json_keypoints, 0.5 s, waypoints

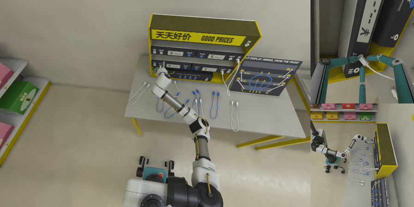R 881 66 176, 85 16 -51, -53 25 -81, 27, tips 0 -19 199, 18 10 200, -17 11 200. Base. Camera 149 5 960, 45 6 -89, 14 -99 0
{"arm": {"points": [779.6, 46.9, 236.8, 893.7, 60.1, 194.7, 868.6, 71.7, 156.6], "thumb": [0.0, -19.1, 199.4], "index": [17.9, 10.2, 199.5], "middle": [-17.1, 10.5, 199.8]}, "base": [0.0, 0.0, 0.000]}

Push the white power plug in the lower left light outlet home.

{"arm": {"points": [769.3, 43.3, 234.8, 879.6, 60.5, 184.7, 851.2, 71.4, 148.3], "thumb": [0.0, -19.3, 199.4], "index": [17.6, 9.6, 199.2], "middle": [-17.1, 9.6, 199.8]}}
